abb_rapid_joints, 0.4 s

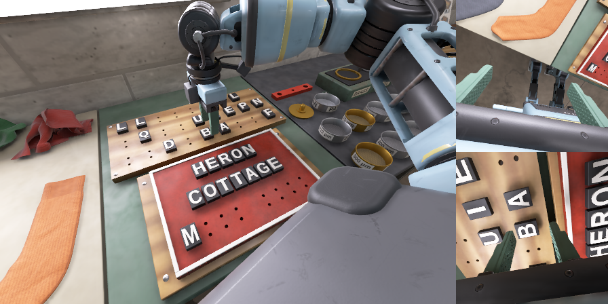R joints 144 45 -103 99 -77 88 -26, 540 -241 868, 0 0 -100, -98 19 0, 50. L joints 169 43 -83 103 -47 115 -108, 378 210 1134, 0 0 -100, 0 -100 0, 110. Torso joints 272. Base. Head -38 48. Camera 216 -49 1170, 53 -41 -74, -61 -79 0
T_ROB_R: MoveAbsJ [143.6,45.1,-103.3,99.5,-77.3,87.9,-26.1], vmax, fine, tool0;
T_ROB_R: g_MoveTo 49.8;
T_ROB_L: MoveAbsJ [169.1,43.3,-83.1,103.0,-47.0,115.3,-108.1], vmax, fine, tool0;
T_ROB_L: g_MoveTo 110.0;
Set_torso [271.7];
Set_base [0.0,0.0,0.0];
Set_head [-37.9,48.0];

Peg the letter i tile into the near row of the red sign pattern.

T_ROB_R: MoveAbsJ [140.9,43.6,-103.6,84.3,-78.8,88.7,-39.6], vmax, fine, tool0;
T_ROB_L: MoveAbsJ [169.0,43.4,-83.1,103.1,-47.0,115.3,-108.1], vmax, fine, tool0;
Set_base [-0.2,-0.1,0.0];
